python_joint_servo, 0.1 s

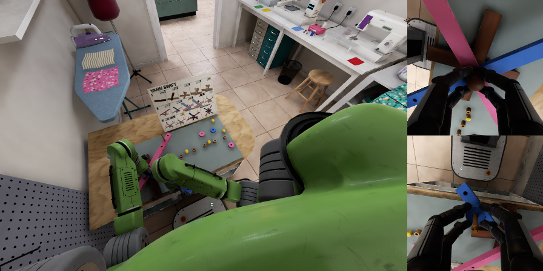R joints -50 -39 61 91 118 150 69, 264 21 136, 0 -1 -100, -17 99 -1, 13, tips 19 -13 145, 18 15 146, -18 16 146, -18 -14 146. L joints -6 -40 76 65 135 127 -20, 407 160 104, 0 -1 -100, 95 32 0, 8, tips 18 13 147, 18 -11 146, -18 -10 145, -18 10 146. Torso joints 696. Base. Camera 93 -28 817, 47 -21 -86, -42 -91 0
right.servo_j([-0.878, -0.682, 1.072, 1.589, 2.057, 2.616, 1.201])
right.gripper.move(0.013)
right.move_thumb(0.019, -0.013, 0.145)
right.move_index(0.018, 0.015, 0.146)
right.move_middle(-0.018, 0.016, 0.146)
right.move_ring(-0.018, -0.014, 0.146)
left.servo_j([-0.108, -0.695, 1.332, 1.139, 2.364, 2.217, -0.349])
left.gripper.move(0.008)
left.move_thumb(0.018, 0.013, 0.147)
left.move_index(0.018, -0.011, 0.146)
left.move_middle(-0.018, -0.010, 0.145)
left.move_ring(-0.018, 0.010, 0.146)
torso.move(0.696)
base.move(0.000, 0.000, 0.000)

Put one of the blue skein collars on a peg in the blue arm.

right.servo_j([-0.878, -0.644, 0.963, 1.612, 2.151, 2.501, 1.295])
right.gripper.move(0.001)
right.move_thumb(0.017, -0.005, 0.142)
right.move_index(0.020, 0.000, 0.139)
right.move_middle(-0.016, 0.001, 0.141)
right.move_ring(-0.016, 0.002, 0.139)
left.servo_j([-0.108, -0.696, 1.335, 1.138, 2.362, 2.220, -0.351])
left.gripper.move(0.000)
left.move_thumb(0.018, 0.009, 0.146)
left.move_index(0.020, -0.006, 0.145)
left.move_middle(-0.016, -0.008, 0.144)
left.move_ring(-0.016, 0.007, 0.145)
torso.move(0.695)
